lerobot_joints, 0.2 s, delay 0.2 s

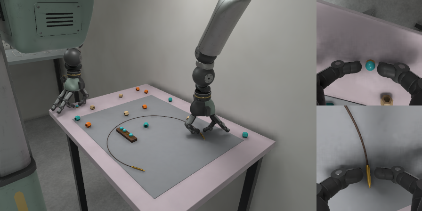R joints 92 24 -141 94 -40 -5 -172, 501 -207 8, 6 -4 -100, 87 -48 7, 13, tips 0 -17 128, 23 99 132, 0 14 130, -23 98 133. L joints 68 72 -125 126 -46 -31 -37, 226 329 4, -8 -2 -100, 98 19 -8, 20, tips 0 20 129, 23 -103 129, 0 -18 131, -23 -103 129. Torso joints 890. Base. Camera -137 -668 487, 60 67 -43, 75 -66 2
{"right_j1.pos": 91.5, "right_j2.pos": 23.6, "right_j3.pos": -141.0, "right_j4.pos": 93.7, "right_j5.pos": -40.4, "right_j6.pos": -5.4, "right_j7.pos": -172.3, "right_grip.pos": 11, "right_thumb_x.pos": 0.0, "right_thumb_y.pos": -17.1, "right_thumb_z.pos": 128.4, "right_index_x.pos": 23.0, "right_index_y.pos": 99.0, "right_index_z.pos": 132.4, "right_middle_x.pos": 0.0, "right_middle_y.pos": 14.0, "right_middle_z.pos": 129.7, "right_ring_x.pos": -23.0, "right_ring_y.pos": 98.3, "right_ring_z.pos": 133.0, "left_j1.pos": 68.3, "left_j2.pos": 72.0, "left_j3.pos": -124.9, "left_j4.pos": 125.7, "left_j5.pos": -45.9, "left_j6.pos": -31.4, "left_j7.pos": -37.2, "left_grip.pos": 16, "left_thumb_x.pos": 0.0, "left_thumb_y.pos": 19.8, "left_thumb_z.pos": 129.4, "left_index_x.pos": 23.0, "left_index_y.pos": -102.8, "left_index_z.pos": 128.8, "left_middle_x.pos": 0.0, "left_middle_y.pos": -17.8, "left_middle_z.pos": 130.7, "left_ring_x.pos": -23.0, "left_ring_y.pos": -102.5, "left_ring_z.pos": 128.9, "t1.pos": 889.6, "forward.pos": 0.0, "left.pos": 0.0, "turn_left.pos": 0.0}

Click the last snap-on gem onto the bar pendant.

{"right_j1.pos": 91.2, "right_j2.pos": 23.2, "right_j3.pos": -141.4, "right_j4.pos": 93.3, "right_j5.pos": -39.8, "right_j6.pos": -5.6, "right_j7.pos": -172.2, "right_grip.pos": 12, "right_thumb_x.pos": 0.0, "right_thumb_y.pos": -17.1, "right_thumb_z.pos": 129.4, "right_index_x.pos": 23.0, "right_index_y.pos": 102.0, "right_index_z.pos": 129.4, "right_middle_x.pos": 0.0, "right_middle_y.pos": 15.8, "right_middle_z.pos": 130.5, "right_ring_x.pos": -23.0, "right_ring_y.pos": 102.4, "right_ring_z.pos": 129.2, "left_j1.pos": 67.8, "left_j2.pos": 71.8, "left_j3.pos": -125.1, "left_j4.pos": 125.3, "left_j5.pos": -45.1, "left_j6.pos": -31.5, "left_j7.pos": -37.8, "left_grip.pos": 6, "left_thumb_x.pos": 0.0, "left_thumb_y.pos": 15.0, "left_thumb_z.pos": 129.4, "left_index_x.pos": 23.0, "left_index_y.pos": -102.4, "left_index_z.pos": 129.2, "left_middle_x.pos": 0.0, "left_middle_y.pos": -9.8, "left_middle_z.pos": 130.8, "left_ring_x.pos": -23.0, "left_ring_y.pos": -102.0, "left_ring_z.pos": 129.4, "t1.pos": 889.1, "forward.pos": 0.1, "left.pos": 0.0, "turn_left.pos": 0.0}
